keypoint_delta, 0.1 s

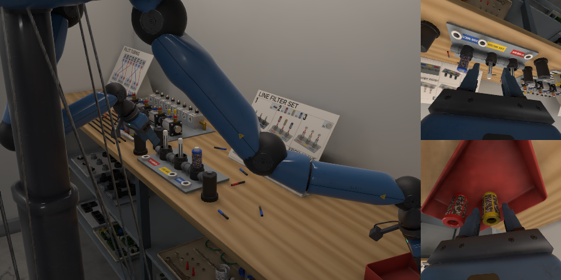R 503 655 847, 34 94 -5, 16 0 99, 49. L -206 544 1450, 42 82 40, -69 0 72, 50. Base. Camera 711, 0 35 94, 100 0 0

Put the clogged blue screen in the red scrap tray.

R500476500500500500500500500 L500500500
